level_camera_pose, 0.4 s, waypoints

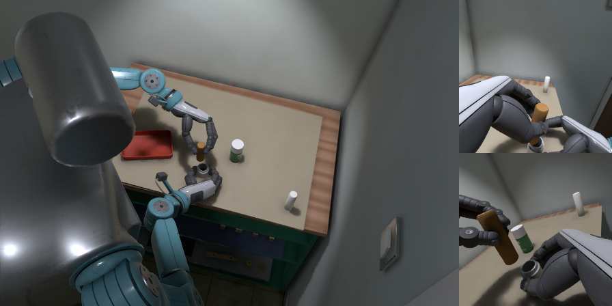R 43 1172 716, 2 41 91, 100 0 -3, 27, tips 15 26 124, 20 67 125, 5 69 125. L 32 1081 726, 17 65 -74, -98 9 -15, 14, tips 15 -31 124, 24 -59 125, 5 -62 125. Base. Camera 1201, 8 83 55, 99 -10 0
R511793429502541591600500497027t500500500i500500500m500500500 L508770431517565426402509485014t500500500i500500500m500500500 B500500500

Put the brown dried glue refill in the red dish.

R511793429501542591600500499013t501532488i500478492m500489496 L493771437515589456411531533000t504470487i498515494m500517492
